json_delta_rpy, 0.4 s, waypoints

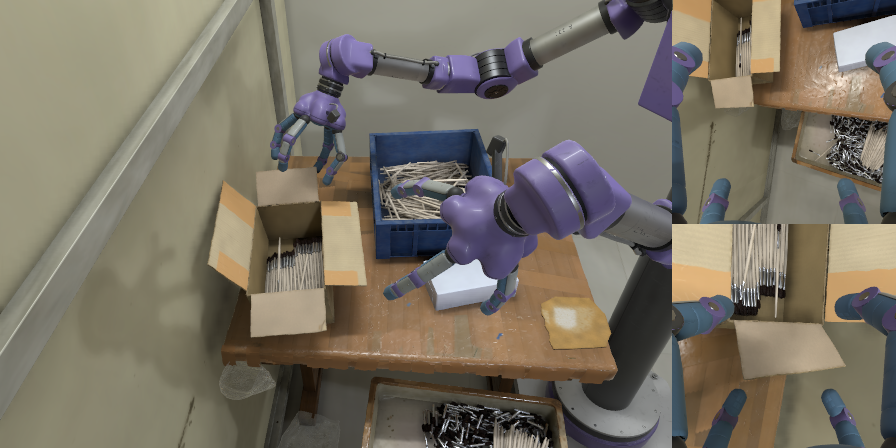R 754 -526 973, 54 19 -82, 47 -88 10, 135, tips 0 -77 179, 78 0 179, 0 78 179, -77 0 179. L 735 13 1142, 6 -59 -80, -96 -24 11, 195, tips 0 110 179, 110 0 179, 0 -110 179, -110 0 179. Camera 1110 464 1710, -30 -68 -66, -89 45 -5

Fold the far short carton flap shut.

{"right": {"position": {"x": 15.3, "y": 9.3, "z": 2.8}, "rotation": {"roll": 8.8, "pitch": -4.2, "yaw": -0.8}, "thumb": {"thumb_x": 0.0, "thumb_y": -0.2, "thumb_z": 0.0}, "index": {"index_x": 0.5, "index_y": 0.0, "index_z": -0.3}, "middle": {"middle_x": 0.0, "middle_y": -0.3, "middle_z": -0.3}, "ring": {"ring_x": -0.3, "ring_y": 0.0, "ring_z": 0.0}}, "left": {"position": {"x": 0.1, "y": 0.1, "z": -0.1}, "rotation": {"roll": 0.1, "pitch": 0.0, "yaw": 0.0}}}
